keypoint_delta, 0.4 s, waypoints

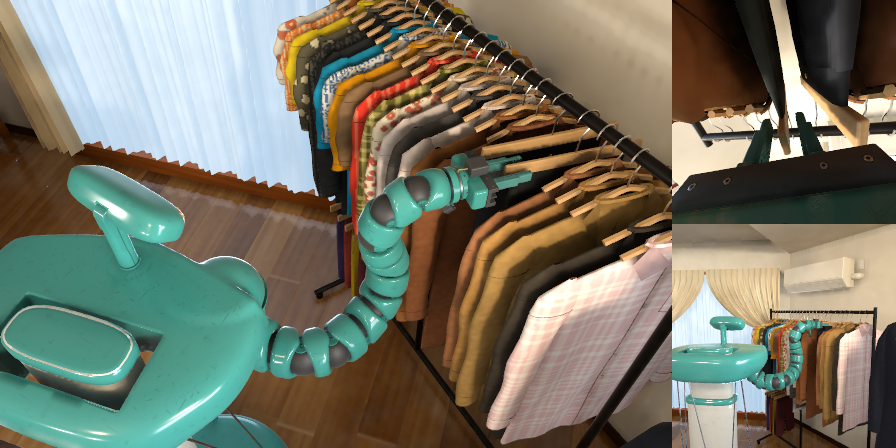R 324 812 851, 96 0 27, -27 0 96, 33. Camera 2213, -3 75 66, 100 4 0

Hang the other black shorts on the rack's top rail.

R500504500498503511503502492
